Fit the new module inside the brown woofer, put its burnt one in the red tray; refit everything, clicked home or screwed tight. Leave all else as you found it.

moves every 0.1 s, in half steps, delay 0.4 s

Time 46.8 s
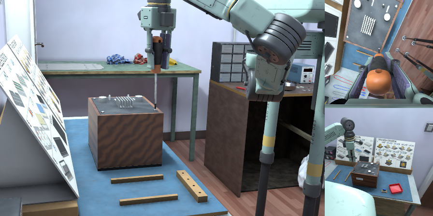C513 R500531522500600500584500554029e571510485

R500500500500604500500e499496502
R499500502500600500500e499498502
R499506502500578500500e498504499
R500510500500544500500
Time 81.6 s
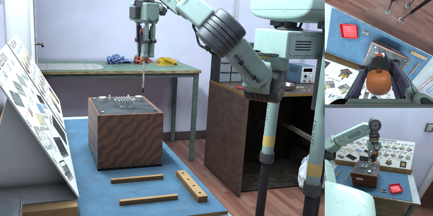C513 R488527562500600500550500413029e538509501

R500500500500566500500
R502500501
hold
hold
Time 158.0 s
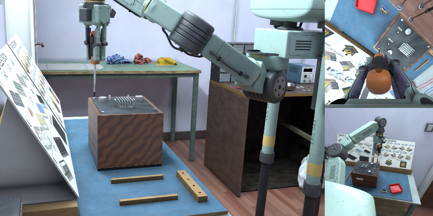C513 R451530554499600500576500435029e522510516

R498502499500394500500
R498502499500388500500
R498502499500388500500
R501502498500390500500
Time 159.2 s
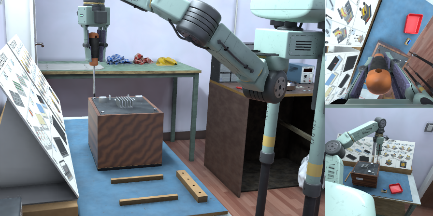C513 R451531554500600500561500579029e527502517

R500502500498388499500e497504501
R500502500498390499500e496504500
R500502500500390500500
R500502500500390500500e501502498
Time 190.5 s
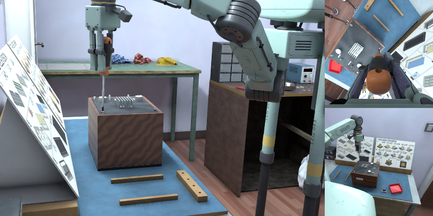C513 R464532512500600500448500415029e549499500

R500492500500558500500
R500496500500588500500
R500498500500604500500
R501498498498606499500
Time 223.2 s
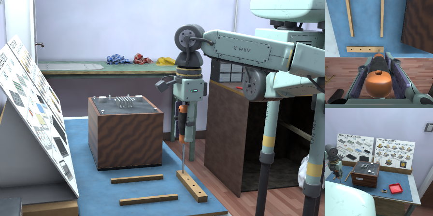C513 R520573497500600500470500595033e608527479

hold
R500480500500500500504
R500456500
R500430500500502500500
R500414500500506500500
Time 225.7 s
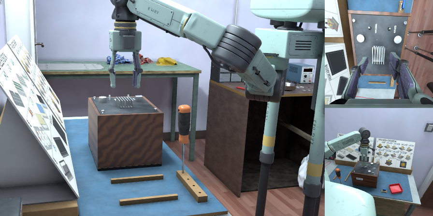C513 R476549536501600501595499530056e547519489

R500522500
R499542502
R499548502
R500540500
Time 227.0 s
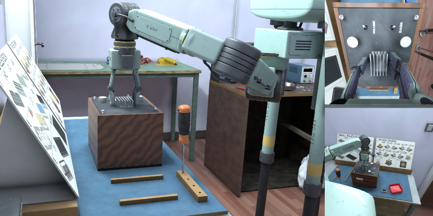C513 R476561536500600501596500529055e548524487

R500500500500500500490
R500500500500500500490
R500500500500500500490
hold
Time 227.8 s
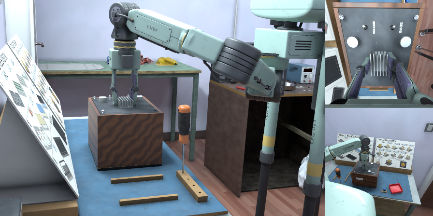C513 R476561536500600501596500529039e548524487

R500480500
R500468500
R500464500
R500458500
R500460500
R502474501
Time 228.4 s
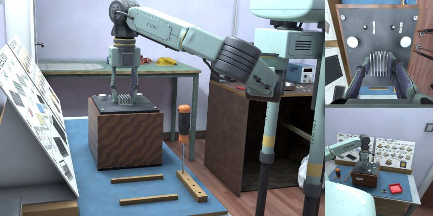C513 R476558536500600501596500529039e548523487

hold
hold
hold
R505494482
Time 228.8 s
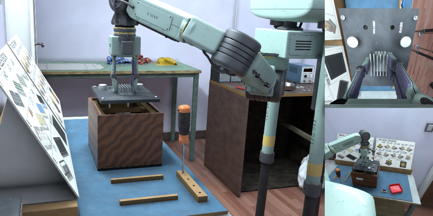C513 R476550536500600501596500529039e547519489

R512490459
R520490431e553482485
R524492414e563480483
R528492402
R530496398
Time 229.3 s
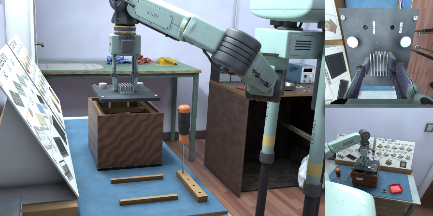C513 R476550534500600500596500529039e550519488

R530498398
R532498399e558486492
R530498403e555480497
R530500403
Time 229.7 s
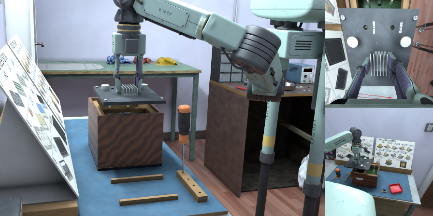C513 R481548515500600501596500529039e562518483

R524518414
R521540425
R516566443
R512586459e530520491
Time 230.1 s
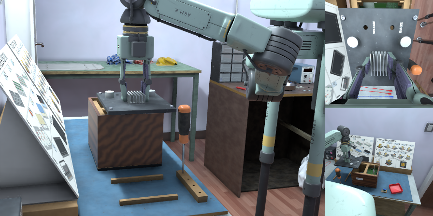C513 R488548493500600501596500529039e573517481

R508598472e529518492
R507600481
R504602488
R504600493
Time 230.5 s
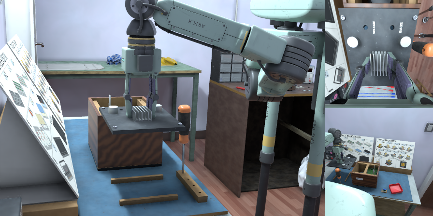C513 R491557479500600501596500529039e577523479

R502584496
R501568498
R500544500
R501526503
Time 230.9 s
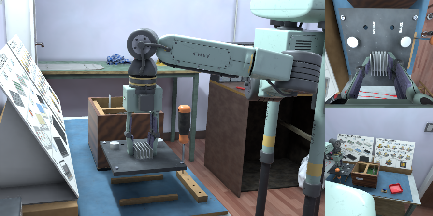C513 R493581474500600501596500529039e582532476

R500510500
hold
hold
hold
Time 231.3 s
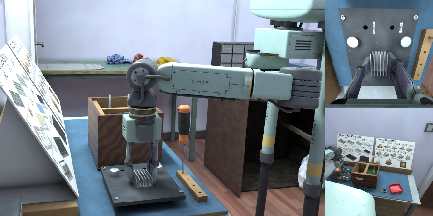C513 R493595474500600501596500529039e583538475

R500502500500500500514
hold
hold
hold
hold
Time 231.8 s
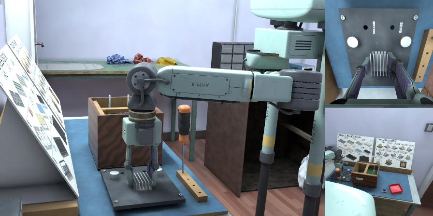C513 R493595474500600500596500529039e583538475

hold
hold
hold
R500480500500500500489
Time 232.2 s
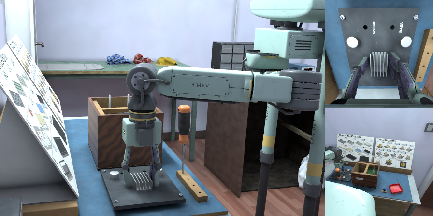C513 R493596474500600501596500529054e583538475

R500456500500498500500
R500428504500480500500
R496410512500462500500
R491402527498452499500
R487406543500446500500
R482414561500444500500
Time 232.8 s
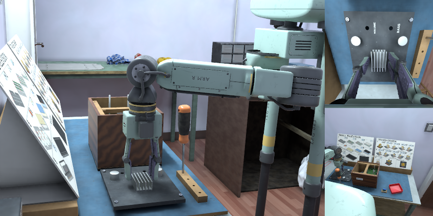C513 R493590474500600501595500532046e583536475

R479424575500442500500
R474442586500444500500
R473454592500444500500
R469464599500444500500e455476517
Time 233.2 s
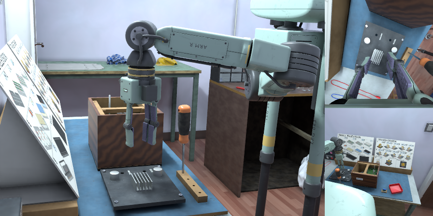C513 R490567483500600500573500568043e580521479

R471474600500444500500e450490515
R470482602503444499500e442500513
R469486603503442499500e439494518
R469492603500444500500e436500519
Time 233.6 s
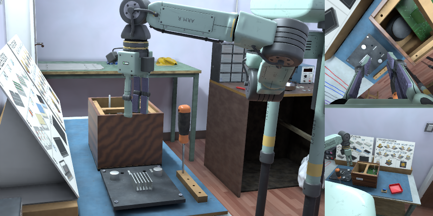C513 R486557500500600499544501590043e574512483

R472496598500446500500e438498524
R475506584500454500500e442512517
R482518561500462500500e457516509
R490528533502476501500
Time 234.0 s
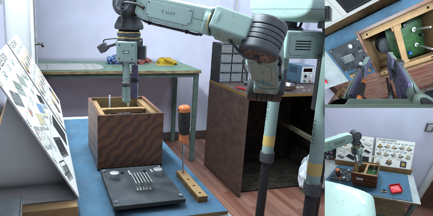C513 R479553525500600499500501600043e559510488

R497530510502488501500
R500520500
hold
hold
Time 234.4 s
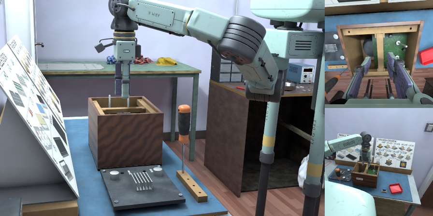C513 R475556538501600499472501596043e550512491

hold
R500518500500500500491
R500534500
R500538500
R500532500
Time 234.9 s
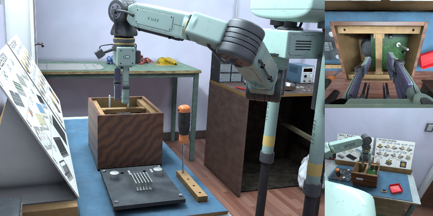C513 R475559538500600500471500596043e550513490

R500518500
R500506500
hold
hold
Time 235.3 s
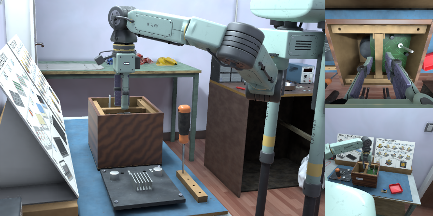C513 R475564538500600500471500596034e550515489

R500500500500500500466
hold
hold
hold
hold
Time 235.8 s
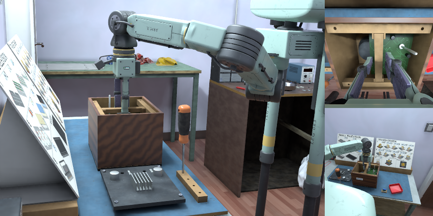C513 R475566538500600500471500596033e550516489

hold
hold
hold
hold
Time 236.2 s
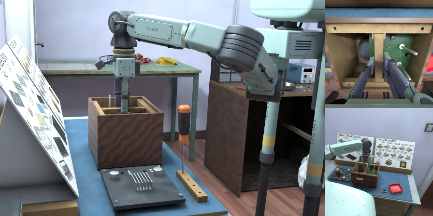C513 R475566538500600500471500596020e550516489

hold
R500486500
R502472496
R506460485
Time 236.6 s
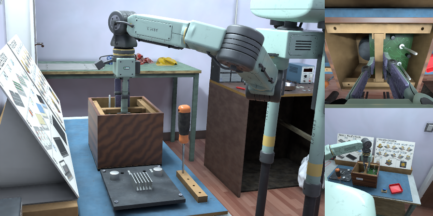C513 R475566538500600500471500596019e550516489

R510454467
R518460435
R525472407
R530486394
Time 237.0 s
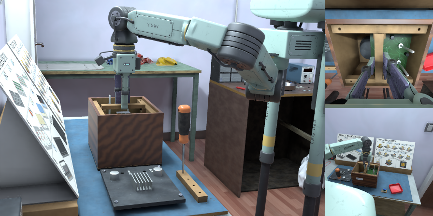C513 R475563538500600500471500596019e550515489

R530498389
R529514396
R527532404
R522562423
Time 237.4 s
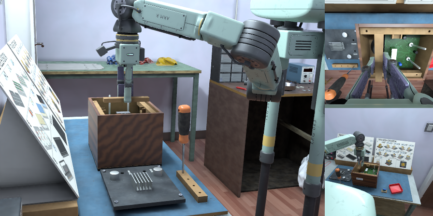C513 R479555522500600500471500596019e558514487

R516588443
R510604463
R506610476e516560481
R504606488e510558485
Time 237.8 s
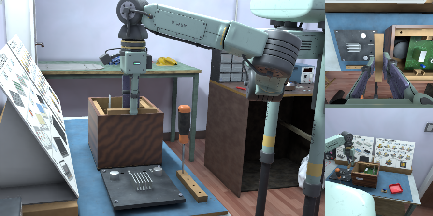C513 R485560501500600500471500596019e570518481

R503596495e506550489
R501570498
R500544500
R500520500
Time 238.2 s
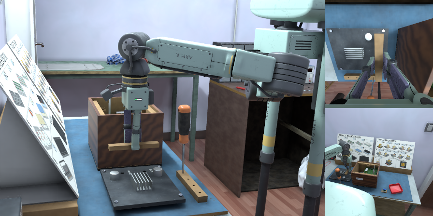C513 R487582493501600500471500596019e575530477

R500506500
hold
hold
R500500500500500500517
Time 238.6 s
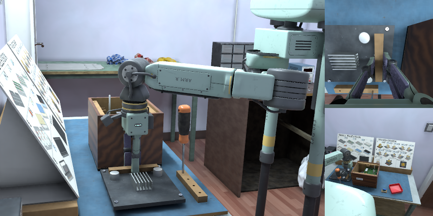C513 R487596493500600500471500596019e575538475

hold
hold
hold
hold
hold
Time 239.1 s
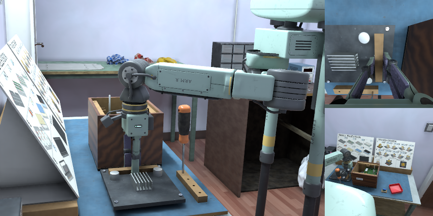C513 R487596493500600500471500596025e575538475

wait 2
R500480500
R500456500500500500497
R499426502
R498408504
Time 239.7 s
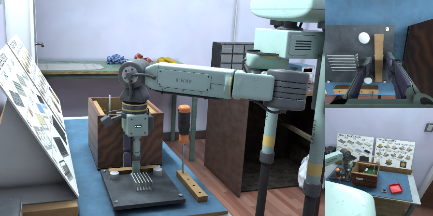C513 R487596493500600500471500596036e575538475

R496398507
R496394516
R492398529
R487404543
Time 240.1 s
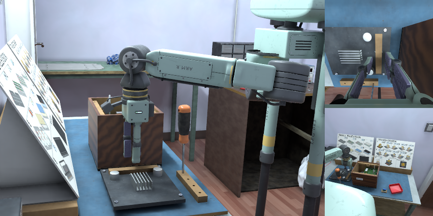C513 R487584493500600500471500596033e575534476

R483426563500500500500
R477450580
R474476594
R470492602
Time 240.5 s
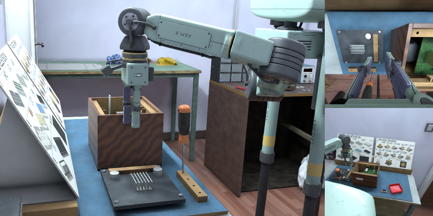C513 R485559499500600500471500596033e571519481

R470502606
R471506604
R476518586
R483530563
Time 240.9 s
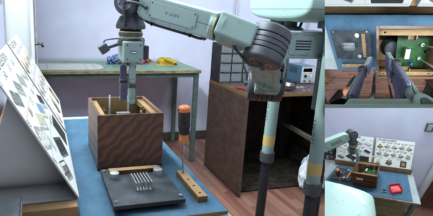C513 R481553515500600500471500596033e565514484

R490536533e479518501
R496532512
R500520500
R501508498
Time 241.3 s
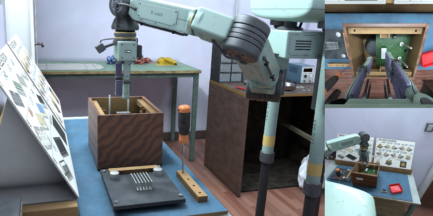C513 R476555536500600499471501596033e553511490

hold
hold
R500514500
R500530500
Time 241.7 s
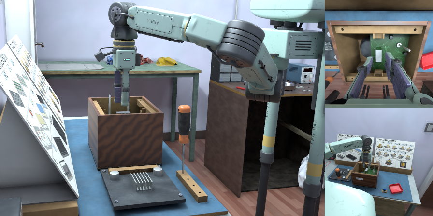C513 R475561538500600500471500596033e550514490

R500542500
R500542500
R501536498
R500528500
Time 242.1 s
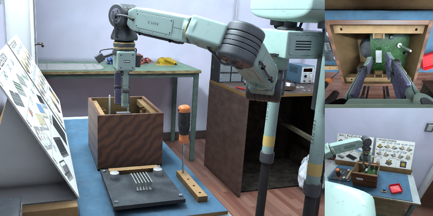C513 R475563538500600500471500596033e550514490

R500514500
hold
hold
R500500500500500500467
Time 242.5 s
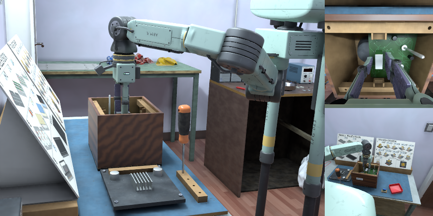C513 R475571538500600500471500596033e550518488

hold
hold
hold
hold
hold
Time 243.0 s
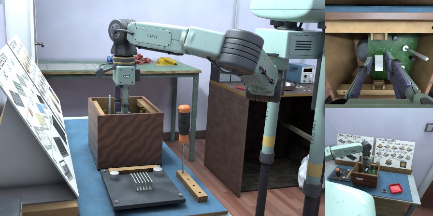C513 R475572538500600500471500596030e550519488

hold
hold
hold
hold
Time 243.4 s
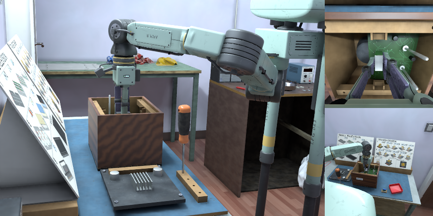C513 R475572538500600500471500596018e550519488

R500486500
R500470500
R500444500
R501434498
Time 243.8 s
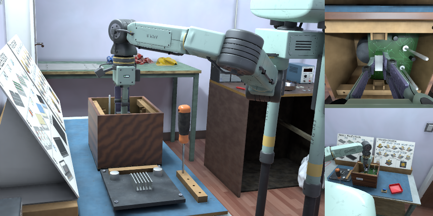C513 R475572538500600500471500596017e550519488

R500428482
R504430462500500500500
R508446432
R509468408
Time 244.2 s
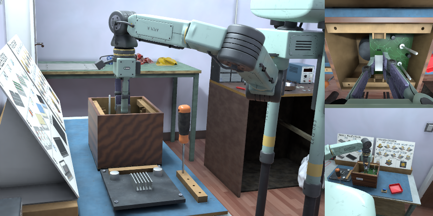C513 R475565538500600500471500596017e550516489

R510488393
R512498389
R512508389
R510514388
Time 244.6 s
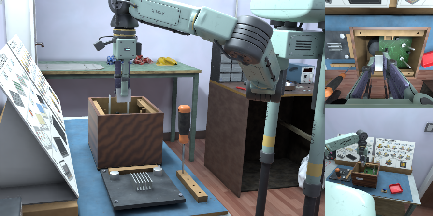C513 R476551525500600500471500596017e556512488

R511522391
R512530394
R509542399
R508556405
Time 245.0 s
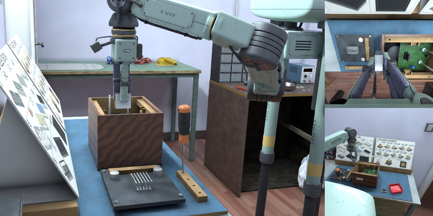C513 R478552504500600501471499596017e562514485

R509572417
R507582434
R503590454
R501590471
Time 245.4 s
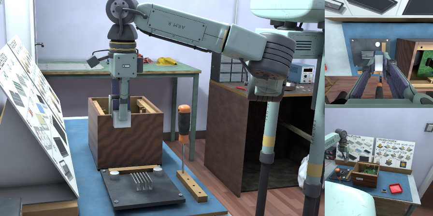C513 R480561479500600500471500596017e568522480

R502570488
R501546498
R499520502
R500506500
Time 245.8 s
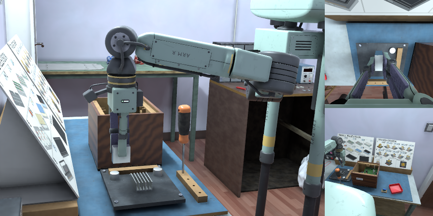C513 R481580468500600500471500596017e570531477

hold
hold
hold
hold
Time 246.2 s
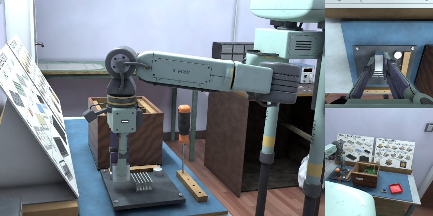C513 R481586467500600500471500596017e571534477

R500512500e499514497
R500524500
R499528502
R499522502
R500512500
hold
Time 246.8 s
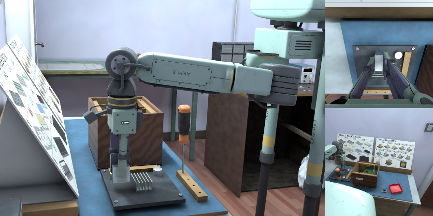C513 R481588467500600500471500596017e571537476

hold
hold
R500500500500500500516
hold
